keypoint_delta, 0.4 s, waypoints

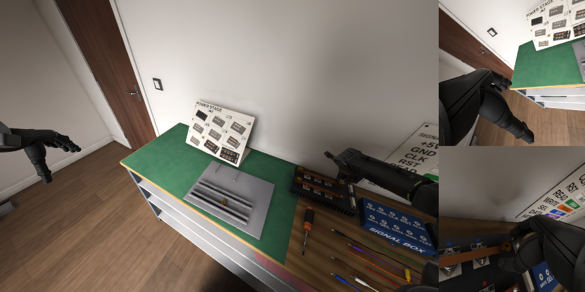R 565 563 411, 0 100 0, 97 0 26, 32, tips 12 17 105, 20 62 106, 5 62 105, -9 34 56, -18 33 49. L -377 258 241, 0 100 0, 13 0 -99, 81, tips 13 10 103, 18 -89 104, 3 -90 105, -11 -90 102, -24 -88 86. Base. Camera 662, 0 65 76, 100 0 0

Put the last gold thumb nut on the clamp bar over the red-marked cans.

R374497484510500474489500528t500500500i500500500m500500500r500500500l501500501 L500500500499500500499500500 B500500500
